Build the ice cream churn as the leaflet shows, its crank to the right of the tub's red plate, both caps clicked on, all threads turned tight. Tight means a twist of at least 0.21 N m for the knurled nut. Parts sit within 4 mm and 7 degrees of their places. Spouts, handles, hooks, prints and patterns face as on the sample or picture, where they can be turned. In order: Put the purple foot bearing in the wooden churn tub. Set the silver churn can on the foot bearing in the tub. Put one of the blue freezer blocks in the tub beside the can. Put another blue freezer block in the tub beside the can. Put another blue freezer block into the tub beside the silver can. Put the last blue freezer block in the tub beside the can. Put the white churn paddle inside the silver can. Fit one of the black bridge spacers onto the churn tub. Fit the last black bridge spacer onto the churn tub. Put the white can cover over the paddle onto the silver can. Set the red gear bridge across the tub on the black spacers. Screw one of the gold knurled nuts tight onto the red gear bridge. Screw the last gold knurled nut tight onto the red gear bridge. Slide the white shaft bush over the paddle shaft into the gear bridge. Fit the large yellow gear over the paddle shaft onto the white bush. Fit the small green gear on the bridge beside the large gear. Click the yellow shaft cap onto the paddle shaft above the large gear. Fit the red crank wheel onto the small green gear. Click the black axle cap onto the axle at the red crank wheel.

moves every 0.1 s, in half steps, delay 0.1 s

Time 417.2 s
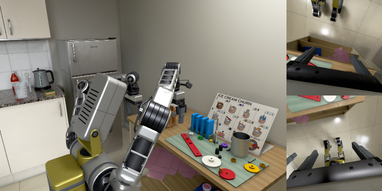C518 R529595456500600500556500417110e507565392 L484615509500600500443500582110e415577525

hold
R500498500 L500498500
R500490500e500490500 L500490500e500490500
R500480500e500478500 L500478500e500478500
R500470500e500468500 L500470500e500468500
R500462500e500462500 L500462500e500462500
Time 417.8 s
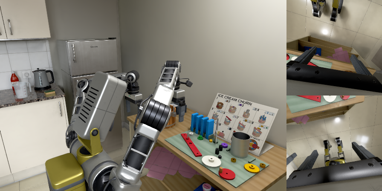C518 R529592456500600500556500417110e507561392 L484611509500600500443500582110e415573525

R500452500e500460502 L500454500e500458498
R500448500e500460504 L500450500e502458498
R500456500e500460502 L500454500e500460500
R500462500e500460500 L500460500e500460500
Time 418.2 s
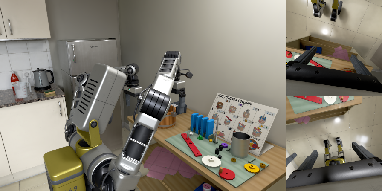C518 R529582456500600500556500417110e507554392 L484602509500600500443500582110e416566525

R500462500e500460500 L500462500e500460500
R500460500e500460500 L500460500e500460500
R500462500e500460500 L500462500e500460500
R500460500e500460500 L500460500e500460500
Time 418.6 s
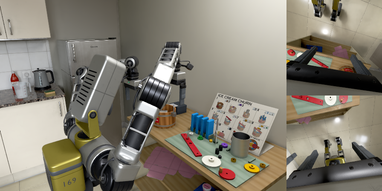C518 R529574456500600500556500417110e507545392 L484593509500600500443500582110e416557524

R500458500e500460500 L500458500e500460500
R500460500e500460500 L500460500e500460500
R500460500e500460500 L500462500e500460500
R500462500e500460498 L500464500e500460500
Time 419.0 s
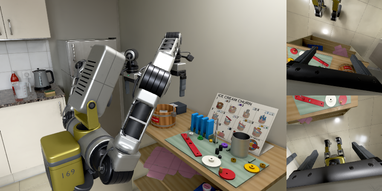C518 R529565456500600500556500417110e507536392 L484584509500600500443500582110e416548524

R500462500e500460498 L500462500e500460500
R500462500e500460500 L500460500e500460500
R500462500e500460500 L500460500e500462500
R500460500e500460500 L500460500e500462500
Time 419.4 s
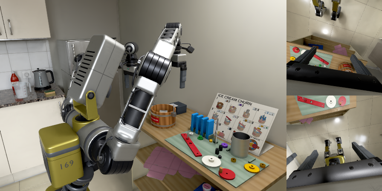C518 R529556456500600500556500417110e507527392 L484575509500600500443500582110e416539524

R500460500e500460500 L500460500e500460500
R500460500e500460500 L500460500e500460500
R500460500e500460500 L500462500e500460500
R500462500e500460498 L500464500e500460502
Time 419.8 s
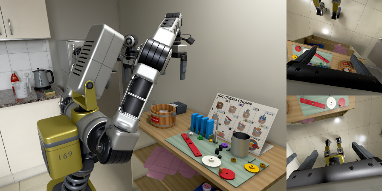C518 R529547456500600500556500417110e507518392 L484566509500600500443500582110e416530524

R500470500e500460496 L500468500e500462502
R500478500e501466494 L500478500e498470504
R500488500e500482496 L500490500e500484502
hold
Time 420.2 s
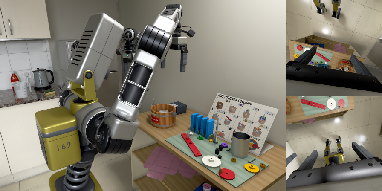C518 R529540456500600500556500417110e507510392 L484560509500600500443500582110e415522525

hold
hold
hold
hold
B502500503
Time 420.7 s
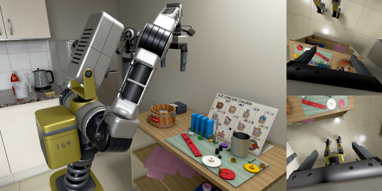C518 R529540456500600500556500417110e507509391 L484559509500600500443500582110e415522525

B507500510
B515500521
B524501532
B531501542
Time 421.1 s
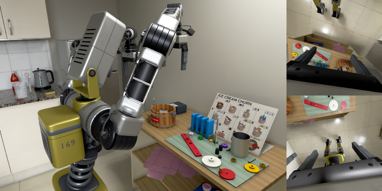C518 R530539462500600501560500420110e510509396 L483559514500600500440500580110e415522526

L500500504 B537502551
R500500504 B543502559
B548503565
B551503570
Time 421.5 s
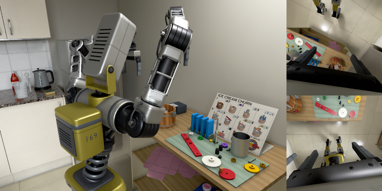C518 R536539489500600500572500431110e526509418 L481559532500600500427500569110e411522532

B554504574
B556504577
B556504577
B555504576
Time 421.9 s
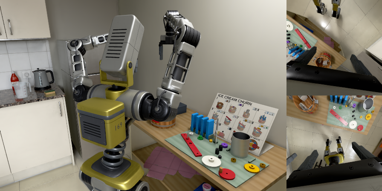C518 R536540527500600500586500450110e542509455 L472559556500600500413500550110e405522540

B553504573
B549503568
B545503563
B540502556
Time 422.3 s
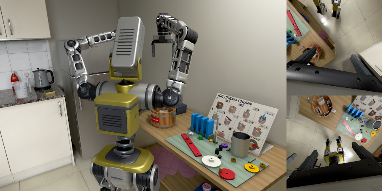C518 R527540563500600500595500470110e550509494 L459559576500600500405500530110e397522546

B535502548
B528501538
B520500528
B512500517
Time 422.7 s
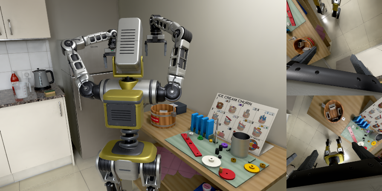C518 R518540584500600500599500483110e550509521 L449559588500600500401500516110e390522549

R503498494 L502498496 B505500507
L502500498
hold
hold
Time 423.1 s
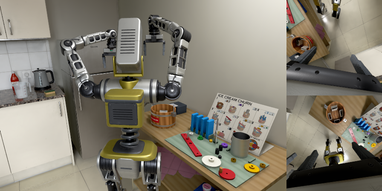C518 R517540586500600500599500485110e549509526 L447559589500600500401500514110e389522549

hold
hold
B500500497
B500500490
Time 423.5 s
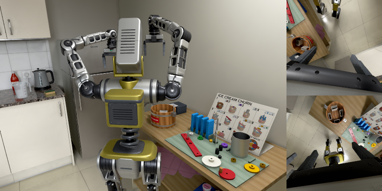C518 R517540586500600500599500485110e549509526 L448559589500600500401500514110e390522549

B500500483
B500500477
R502500500 L502500500 B500500471
B500500464
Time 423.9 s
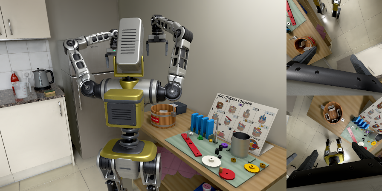C518 R522540583500600500598500480110e551509522 L453559590500600500402500520110e392522553

B500500458
B500500452
B500500447
B500500442
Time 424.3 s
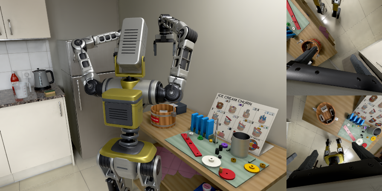C518 R534540576500600500594500466110e554509513 L467559593500600500406500533110e401522564

R500500498 L502500500 B500500437
B500500433
B500500429
B500500426
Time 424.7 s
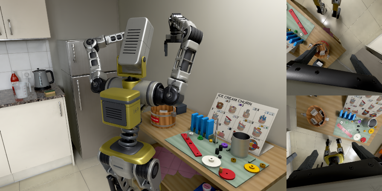C518 R550540563500600500586500448110e557509498 L488559593500600500414500551110e416521577

B500500423
B500500421
B500500420
B500500419
